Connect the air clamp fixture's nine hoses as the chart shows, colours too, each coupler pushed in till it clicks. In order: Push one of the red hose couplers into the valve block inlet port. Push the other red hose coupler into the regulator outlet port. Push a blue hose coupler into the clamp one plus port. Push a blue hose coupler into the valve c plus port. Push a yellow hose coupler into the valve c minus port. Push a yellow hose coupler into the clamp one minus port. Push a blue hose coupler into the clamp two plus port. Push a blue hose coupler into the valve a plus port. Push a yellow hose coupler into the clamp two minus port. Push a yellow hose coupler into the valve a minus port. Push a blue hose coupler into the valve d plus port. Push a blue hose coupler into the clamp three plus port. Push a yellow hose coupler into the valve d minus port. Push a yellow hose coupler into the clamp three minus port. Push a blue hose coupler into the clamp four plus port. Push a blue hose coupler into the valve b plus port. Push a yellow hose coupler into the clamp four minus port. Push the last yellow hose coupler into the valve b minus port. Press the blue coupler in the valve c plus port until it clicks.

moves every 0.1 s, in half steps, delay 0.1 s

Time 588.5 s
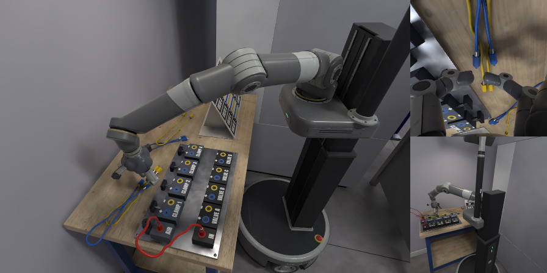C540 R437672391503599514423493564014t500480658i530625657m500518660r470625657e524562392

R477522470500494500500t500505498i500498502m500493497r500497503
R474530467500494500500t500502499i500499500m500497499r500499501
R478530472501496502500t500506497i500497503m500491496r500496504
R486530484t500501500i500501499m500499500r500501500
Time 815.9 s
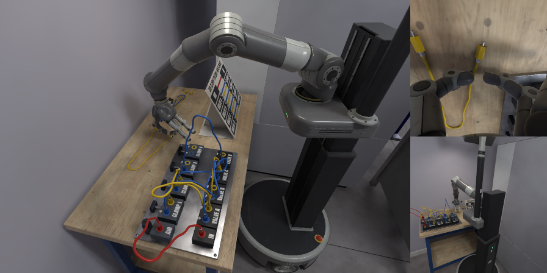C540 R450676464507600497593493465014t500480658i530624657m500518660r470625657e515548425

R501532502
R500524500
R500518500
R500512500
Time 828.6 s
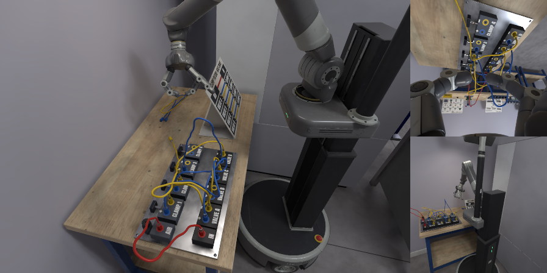C540 R471611448505588453600493499021t500477657i530624657m500522660r470625657e545507438

R436564528533476503500
R462588513532476506500
R482608504532476506500
R496618499530476509500e474550424
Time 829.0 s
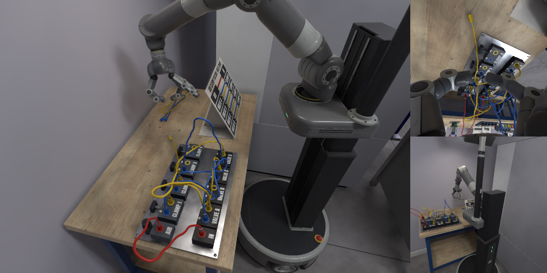C540 R457624455511597476598493516021t500477657i530624657m500522660r470625657e532519432

R499620498530478509500
R501620497530478509500
R501618497529478511500
R504608499524482509500
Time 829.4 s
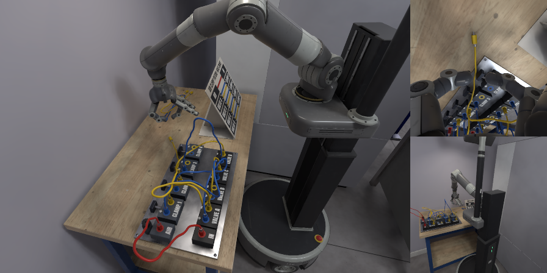C540 R455646455509600497595493530021t500477657i530624657m500522660r470625657e527531417

R504592499517486507500
R504566501510492505500
R505542502
R504522501
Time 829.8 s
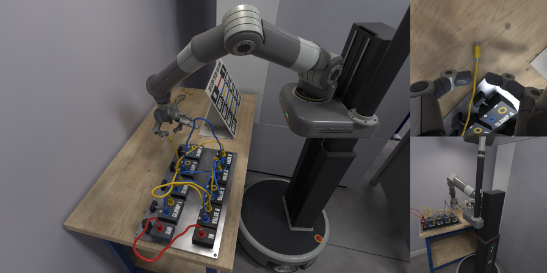C540 R455668455502599513591492541021t500477657i530624657m500522660r470625657e524541408

hold
hold
hold
R500518500501500502500t500501500m500499500
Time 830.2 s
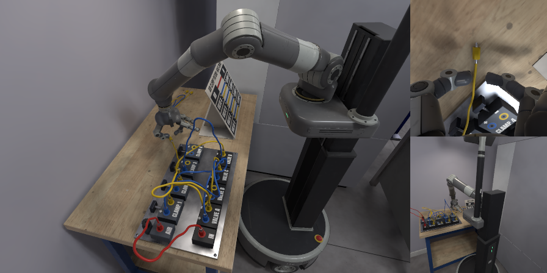C540 R456671456502599514591493541021t500477657i530624657m500522660r470625657e523543408

R499538498t500505500m500496500
R500544500
R500538500500502500500m500496500
R501530502t500500499i500500501m500498499
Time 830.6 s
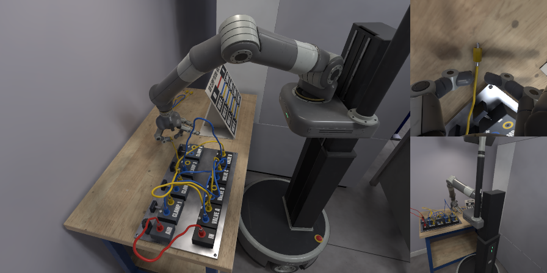C540 R456678455501599514591493541016t500480657i530624657m500519660r470625657e521547407

R501522502t500505497i500497503m500490495r500497503
R500514500t500500499i500499501m500497499r500499500
R502510499t500505498i500495504m500490496r500497502
Rt500499501i500501499m500501502r500502498
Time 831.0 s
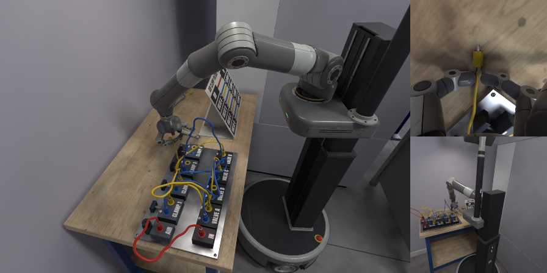C540 R456683455501599514591493540006t500483656i530623658m500512657r470623659e520550408

R500502500t500504499i500497503m500494498r500497503
Rt500499502i500503497m500506504r500502498
hold
Rt500502502m500500503
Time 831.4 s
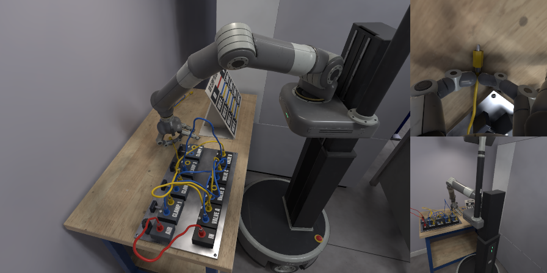C540 R456684455501599514591493540002t500484656i530622660m500509657r470622659e520551408

Rt500505501
Rm500495500
Rt500505500m500495500
Rt500505499m500494499
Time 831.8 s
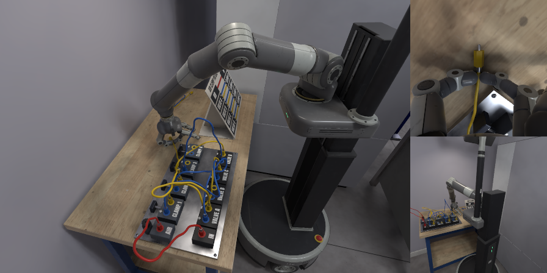C540 R456683455501599514591493540001t500487659i530624657m500511661r470624657e520551408

Rt500504497i500499501m500493496r500499501
Rt500511493i500497503m500483489r500497503
Rt500516488i500494505m500474481r500494505
R500500500t500518488i500492506m500473480r500492506
Rt500516489i500492506m500474481r500492506
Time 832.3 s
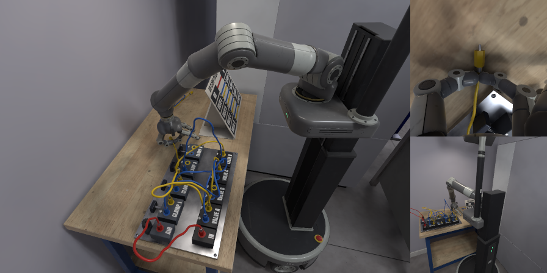C540 R456684455501599514591493540000t500489658i530622659m500509660r470622659e520551408

Rt500513491i500492506m500478485r500492506
Rt500510494i500492505m500483489r500492505
R500498500t500507496i500492505m500487493r500492505
R500494500i500492505r500492505
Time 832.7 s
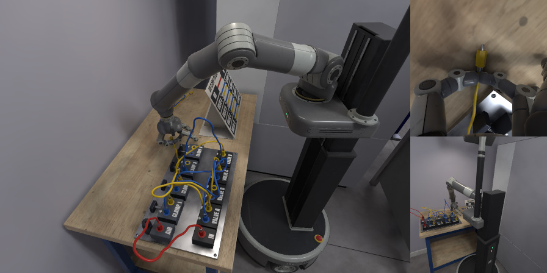C540 R456683455501599514591493540000t500489657i530612666m500509660r470612666e520551408

R500488500t500508495i500493504m500486491r500492505
R500482500t500509495i500493504m500485491r500492504
R500474500i500493504r500492504
R500466500t500508495m500486492r500494503
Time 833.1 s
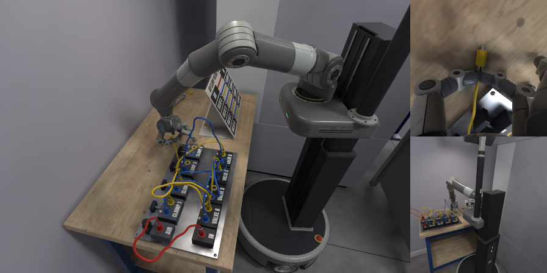C540 R456681455501599514591493540000t500489658i530603672m500509661r470603671e520549408

R500464500i500495503r500496503
R500468500i500495502r500496502
R500476500r500496502
R500488500i500498501
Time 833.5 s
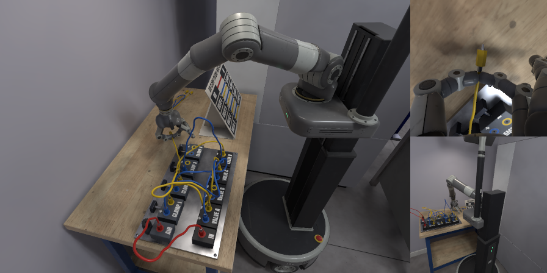C540 R456674455501599514591493540000t500489658i530596675m500509661r470597675e523544407

hold
R500500500
hold
R501498497
R507492485490498495500
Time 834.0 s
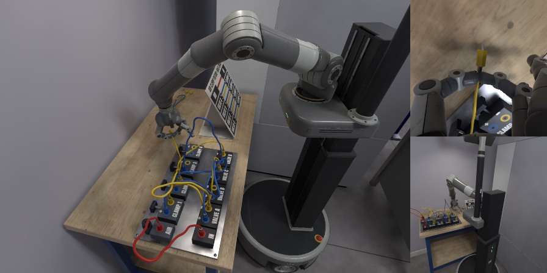C540 R456672455501599514591493540000t500489658i530595676m500509661r470594676e523544407

R514482472477494489500
R519472462465492485500t500509495m500485491
R525468449457490479500t500511493m500482488
R527464442453488474500t500512492m500480486
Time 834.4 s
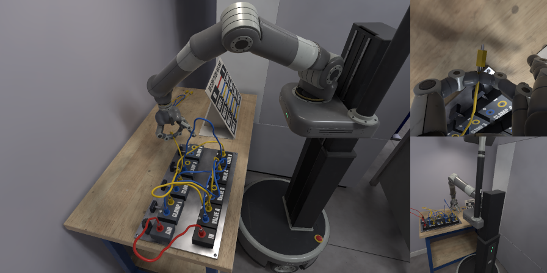C540 R458669449508600499589493544000t500489658i530594676m500509661r470594676e523539414

R526462440452488472500t500514491m500478484
R527464442452488472500t500515490m500475482
R526466440452488470500t500517488m500473480
R525468443453490468500
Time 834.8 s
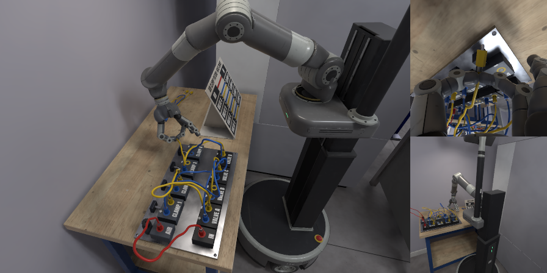C540 R464661437526592472584493553000t500489658i530594676m500509660r470594676e519538429

R527468442453488468500
R528468440455488467500
R530468439456488464500
R527476444460488465500
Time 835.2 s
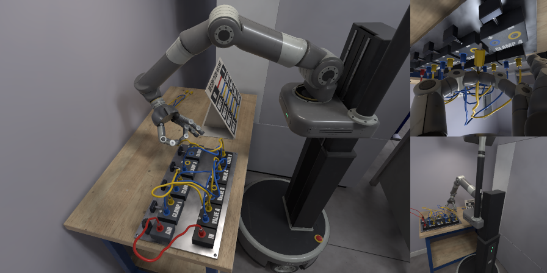C540 R471652421551567445577494564000t500488659i530594676m500509660r470594676e514547442

R523488450464490470500
R519508464474494479500
R515526476485498488500
R510536486494500494500t500517488m500474482
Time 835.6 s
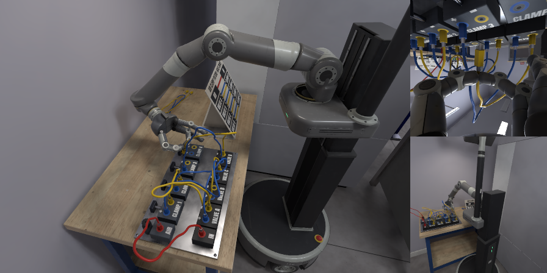C540 R477649410566540437570494571000t500488659i530594676m500509660r470594676e509562450

R506536492497500497500t500514491i500497501m500479486r500497502
R503526497t500511493i500495502m500484490r500495502
R502514499t500510494i500497501m500485492r500497501
R500506500i500501500m500485491r500501500
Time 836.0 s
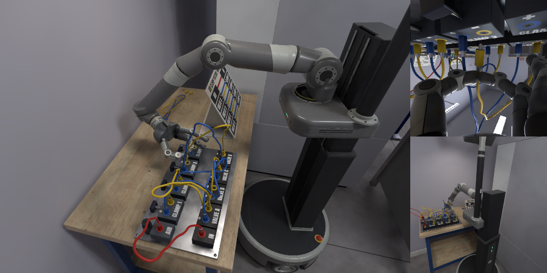C540 R478656408568536436570495571000t500488659i530593677m500509661r470593677e508569450

R500502500r500503499
hold
Ri500501499r500501499
hold
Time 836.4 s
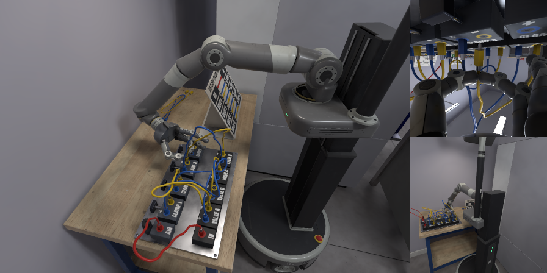C540 R478657408568536436570495571000t500487660i530593677m500509661r470593677e508570450

R503502501
R510506503i500501500r500501500
R511508502
R507508502
